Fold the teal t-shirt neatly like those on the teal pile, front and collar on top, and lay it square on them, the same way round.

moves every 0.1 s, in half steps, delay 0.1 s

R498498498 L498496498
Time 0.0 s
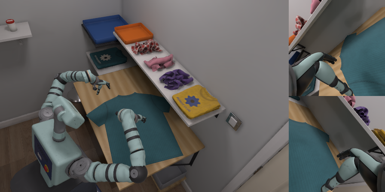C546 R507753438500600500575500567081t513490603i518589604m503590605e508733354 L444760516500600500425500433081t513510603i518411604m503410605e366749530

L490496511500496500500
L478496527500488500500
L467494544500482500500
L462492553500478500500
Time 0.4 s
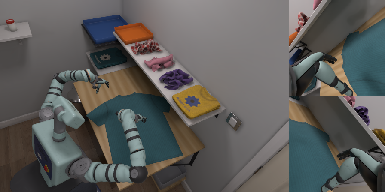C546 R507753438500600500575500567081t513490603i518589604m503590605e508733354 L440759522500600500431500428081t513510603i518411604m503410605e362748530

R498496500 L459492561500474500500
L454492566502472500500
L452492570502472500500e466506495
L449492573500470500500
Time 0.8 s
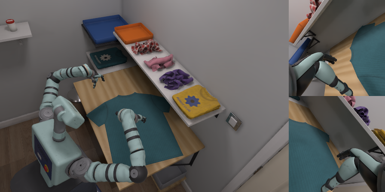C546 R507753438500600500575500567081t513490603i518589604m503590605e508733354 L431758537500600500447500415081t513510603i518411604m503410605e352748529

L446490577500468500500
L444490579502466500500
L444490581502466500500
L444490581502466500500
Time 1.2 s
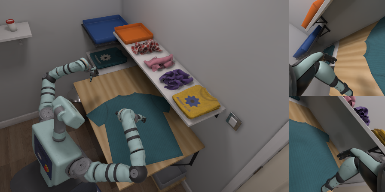C546 R507753438500600500575500567081t513490603i518589604m503590605e508733354 L419757555500600499470499405081t513510603i518411604m503410605e345747527

L446492579502466500500
L446492577502468500500
L449490575502468500500
L452492570502470502500
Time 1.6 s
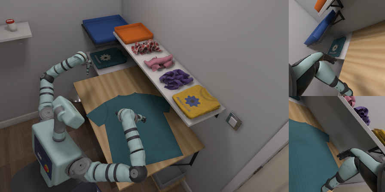C546 R507753438500600500575500567081t513490603i518589604m503590605e508733354 L409756571501600499492499400081t513510603i518411604m503410605e344747527

L456492564502472502500
L459492561504474501500
L464492551504478501500
L469494544502482500500
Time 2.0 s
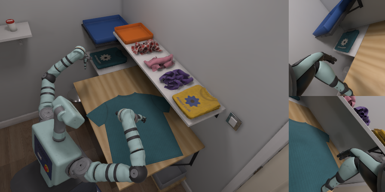C546 R507753438500600500575500567081t513490603i518589604m503590605e508733354 L399755586500600499513499401081t513510603i518411604m503410605e346747527

L480494529502488500500
hold
hold
L501496496
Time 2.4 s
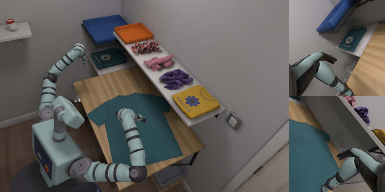C546 R507753438500600500575500567081t513490603i518589604m503590605e508733354 L396754592500600500520500402081t513510603i518411604m503410605e349747528

hold
B495500495
B483500483
B468501468
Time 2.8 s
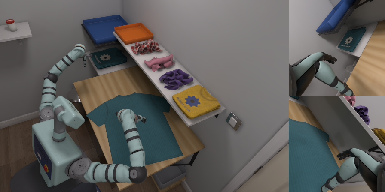C546 R506753435499600499576501565081t513490603i518589604m503590605e504733349 L399756590500600499517499402081t513510603i518411604m503410605e349747526

B455502456
B449502450
B450502450
B457502457
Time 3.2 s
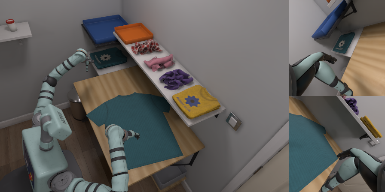C546 R492752400500600501585499553081t513490603i518589604m503590605e480733318 L408753570501600501503501400081t513510603i518411604m503410605e352747517

B469501469
B485500485
hold
hold
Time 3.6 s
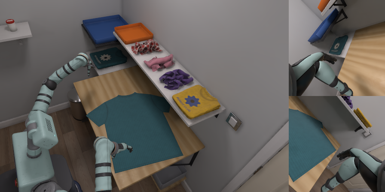C546 R487753390500600500588500548081t513490603i518589604m503590605e470733308 L413754564500600500497500400081t513510603i518411604m503410605e354747513

L498496498500498500500
hold
hold
hold
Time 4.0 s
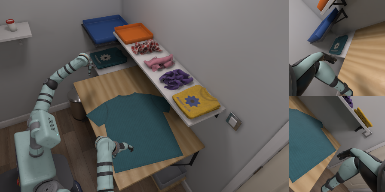C546 R487753390500600500588500548081t513490603i518589604m503590605e470733308 L413754564500600500498500400081t513510603i518411604m503410605e353747513

hold
hold
hold
R496508499t500501501i500499501m500498500 L498508486500508500500t500499500i500501500m500502500
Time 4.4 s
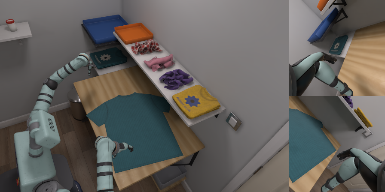C546 R488753390500600500588500548081t513490603i518589604m503590605e470733308 L414754564500600500498500400081t513510603i518411604m503410605e353747513

R494522501500502500500t500507501i500493501m500493500 L499520476500514500500t500493501i500507501m500507500
R493530503500504500500t500511501i500488501m500488500 L500528472500518500500t500489501i500512501m500512500
R497534506500504500500t500508501m500489500 L503532468500522500500t500492501i500507501m500511500
R497538506500504500500t500505500m500495500 L503536464500524500500t500494500i500505500m500505500
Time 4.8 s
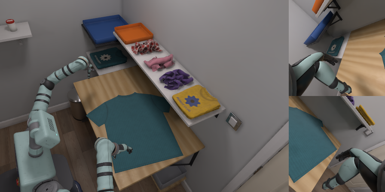C546 R487758391500600500589500546069t513498604i518579607m503581605e471734308 L414760559500600501487501401070t513502604i518420605m503419605e348748513

R495542505500504500500t500503500m500498500 L504538460498526500500t500496500
R493546507500504500500t500504500m500498500 L504542458498528500500t500487500i500509500m500503500
R493548507502506500500t500511501i500495501m500495500 L504546456498530498500t500498500i500501500m500501500
R493550507502506500500t500501500i500499500m500499500 L503548454498532498500t500502500
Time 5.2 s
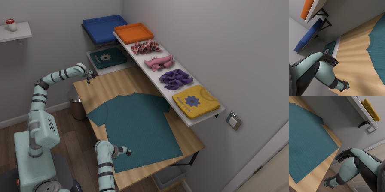C546 R486769393500600500590500544062t513502605i518577605m503576605e472738309 L415770551500600501467501406056t513493605i518426606m503424605e339749512

R495550509500504500500t500498500i500501500m500501500 L503548452498534500500
R495552509500504500500 L505550452498534500500
R493554509500506500500 L505552452498534500500
R493554509500506500500 L505552450498534500500
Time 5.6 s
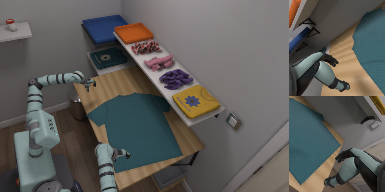C546 R485781396500600500592500540061t513503605i518576606m503576605e475742311 L416782541500600501444500417061t513498605i518424606m503424605e330747510

R495554509500506500500 L505552452500534500500
R495552507500506498500 L505552452500534500500
R493552507500504498500 L505550452498532498500
R493550509502504500500 L505548454498532498500
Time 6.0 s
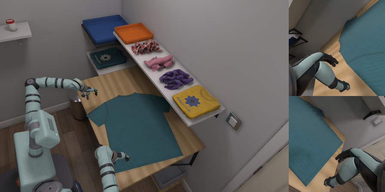C546 R484793398500600500593500536062t513502605i518577606m503576605e478747316 L417794530500600501425500434061t513498605i518424606m503424605e326745508

R493548509502506500500 L502546456498530500500
R495546507500506500500 L504544458498528500500
R495544507500504500500 L504540460500528500500
R495540505500504500500 L503538464500526500500
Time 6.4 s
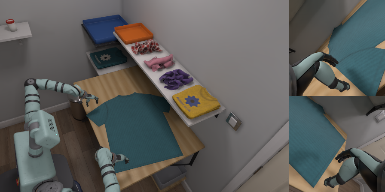C546 R483805400500600500595500532062t513502605i518577606m503576605e480752320 L419805521500600500412500453061t513498605i518424606m503424605e325745507

R495534503 L503534466500522500500
R495530503500502500500 L502528470500520500500
R497524504502504500500 L501524476500516500500
R498514502 L500512486498510500500
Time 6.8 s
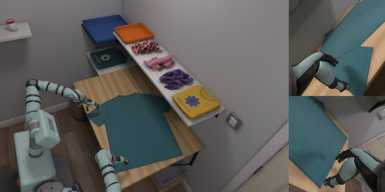C546 R482813402500600500595500530062t513502605i518577606m503576605e481757323 L419813514500600501405500468061t513498605i518424606m503424605e326748508

L499502494
hold
hold
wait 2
R498496498 L498494498
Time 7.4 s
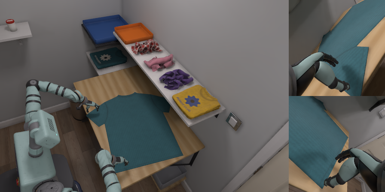C546 R482814402500600500596500529062t513502605i518577606m503576605e481758324 L420814513500600500404500471061t513498605i518424606m503424605e326749509

R497494495 L499492496
hold
hold
hold
R500510500 L501510496
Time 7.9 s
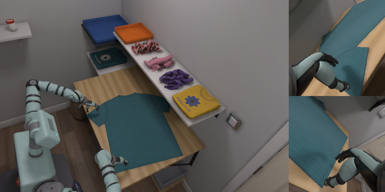C546 R482814402500600500596500529062t513502605i518577606m503576605e481758324 L419814513500600500404500471061t513498605i518424606m503424605e326748509

R500522502 L503522494
R498530502 L503530492
R498534502 L505534493
R498532502e502506514 L505530493
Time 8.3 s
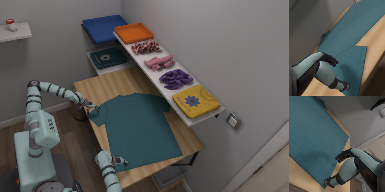C546 R482818402500600500596500529062t513502605i518577606m503576605e482760325 L420818512500600500404500471061t513498605i518424606m503424605e327752510

R498526502e502494516 L503524492
R498512500e501496510 L501514494
R498502498
L498496498
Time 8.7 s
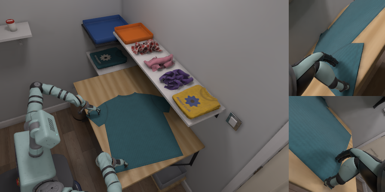C546 R481824403500600500596500529062t513502605i518577606m503576605e482761327 L421824511500600500404500471061t513498605i518424606m503424605e329756511

hold
hold
R498498498 L498498500
R498502498 L498502498
R498502498 L498502498
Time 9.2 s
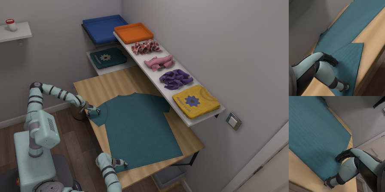C546 R481825403500600500596500529062t513502605i518577606m503576605e482761327 L421825511500600500404500471061t513498605i518424606m503424605e329756511

R498502498 L498502498
R498502498 L500502498
R500502498 L500502498
R500504498 L498502498
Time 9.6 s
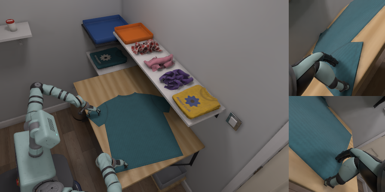C546 R481826403500600500596500529062t513502605i518577606m503576605e482761327 L421826511500600500404500471061t513498605i518424606m503424605e329757512

L498502498
R498502498
Rt500504500i500498500m500498500
Rt500509500i500495500m500496500
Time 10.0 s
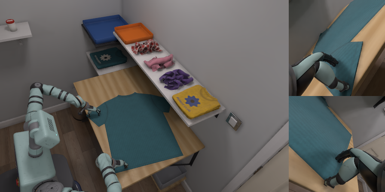C546 R481826403500600501596500529062t513502605i518577606m504577605e482762327 L421826511500600500404500471062t513498605i518424605m503423605e329758512

Rt500511500i500493500m500495500
Rt500507500m500495500e499486510
Rm500495500
Ri500495500m500495501
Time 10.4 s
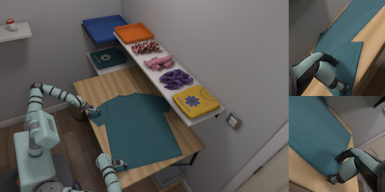C546 R482826403501600501596499529048t513512605i518572606m504572605e482760328 L421826511500600500404500471062t513498605i518424605m503424605e329758512

hold
Rt500499500i500497500 Li500499500
Rm500497500 Lm500500501
hold
Rt500501500i500497500m500497500 Lt500498500i500501500m500502501
Rt501510498i500492499m500494499 Lt500495500i500504500m500505500
Rt501521496i499485498m500491499 L498502498
Rt502529492i499479496m500487498 Lt500496500i500504500m500505500
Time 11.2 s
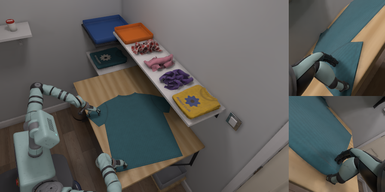C546 R481826403501600501596499529042t513514605i518568605m504568605e482759328 L421826511500600500404500471060t513497605i518425606m504424605e329758512

Rt502524492i499481496m500488498 Lt500495500i500504500m500505500
Rt502517494i500485496m500489498 Li500504500m500505500
R498500500t501510496i500489497m500491499 Lt500495500i500505500m500505500
Rt501511496i500488497m500492499 Lt500495500m500505500
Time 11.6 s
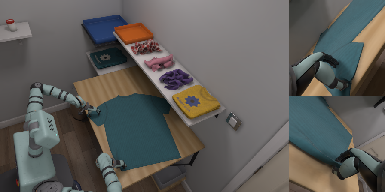C546 R481827403500600500596500529003t515537599i517552603m504554603e482760328 L421826511500600500404500471051t513493605i518429605m504429605e329758512

R498502498t501513495i500487496m500492499 Li500505500m500505500
Rt501514494i500486495m500492498 Lt500495500i500505500m500505500
Rt501516492i499484494m500491497 Li500505500m500505500
Ri499484494 L498504498t500496500i500505500m500505500
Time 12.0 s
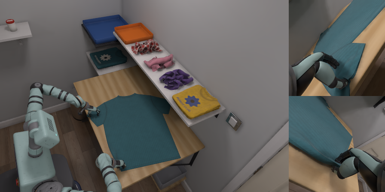C546 R481827403500600501596500529002t515537601i518551604m503551604e482760328 L421826511500600500404500471043t513490605i518433605m504434605e329758512

Lt500496500i500505500m500505500
R500502498t501517492i500483494m501492497 L498502498t500495500i500505500m500505500
Li500506500m500505500
Rt501518491i500483493m501491497 Lt500495500i500506500m500505500
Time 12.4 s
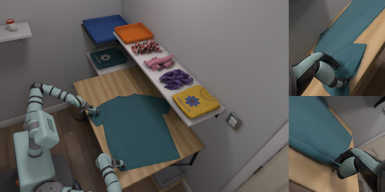C546 R481827403500600501596500529001t515536601i517550604m503549604e482759328 L421826511500600500404500471036t512487605i518438606m504439605e329758512

Rt502519490i500482492 Lt500495500i500506500m500505500
Rm500491496 Lt500495500i500506500m500505500
Rt501520490 Lt500495500i500507500m500505500
Lt500494500i500507500m500505500
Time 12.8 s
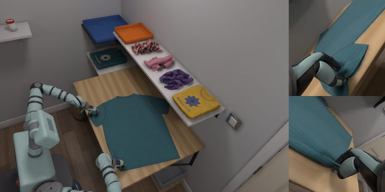C546 R481826403500600501596500529000t514536601i514550604m503548604e482759328 L421826511500600500404500471025t512482605i518444606m504445605e329758512

Lt500494500i500508499m500505500
Lt500494500i500508499m500505500
Lt500494500i500508499m500505500
Lt500494500i500507500m500505500
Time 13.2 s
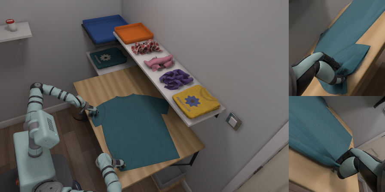C546 R481826403500600501596500529000t513536601i514550604m503548604e482759328 L421826511500600500404500471015t512477605i518450606m504450605e329758512

Lt500493500i500507500m500505500
Lt500493500i500508499m500505500
Lt500492500i500507498m500506500
Lt501495499m500506499
